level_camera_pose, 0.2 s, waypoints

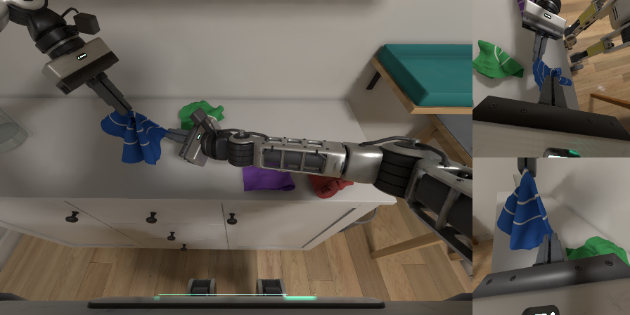R -168 379 347, -87 24 44, 36 -30 88, 3. L -246 281 335, 45 86 -22, -43 0 -90, 2. Base. Head 0 54. Camera 1286, 0 81 58, 100 0 0
R458595337413524544536470588003 L438570334545586478457500410002 B500500500 E500500

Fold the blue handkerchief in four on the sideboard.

R458595337413524544536470588000 L438570334545586478456500410003
